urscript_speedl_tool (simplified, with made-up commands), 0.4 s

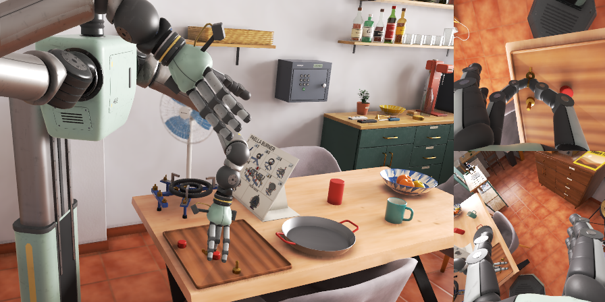R 31 148 759, 80 60 1, -13 19 -97, 126, tips 0 -75 145, 23 74 147, 0 74 147, -23 74 147. L -9 689 1185, -17 96 -22, -24 17 95, 0, tips 0 7 143, 23 -84 143, 0 -7 146, -23 -81 143. Base. Camera 789, 2 29 96, 100 -6 0

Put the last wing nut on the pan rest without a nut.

right: speedl(in_tool([0.000, -0.001, 0.000, 0.00, 0.00, 0.00]), a=5)
right: rq_move(0)
right: set_thumb([0.000, 0.000, 0.000])
right: set_index([0.000, 0.000, 0.000])
right: set_middle([0.000, 0.000, 0.000])
right: set_ring([0.000, 0.000, 0.000])
left: speedl(in_tool([-0.018, 0.119, -0.081, -0.11, -0.10, 0.71]), a=5)
left: rq_move(255)
left: set_thumb([0.000, 0.000, 0.000])
left: set_index([0.000, 0.003, 0.001])
left: set_middle([0.000, 0.002, -0.003])
left: set_ring([0.000, 0.003, 0.002])
set_base([0.000, 0.000, 0.000])
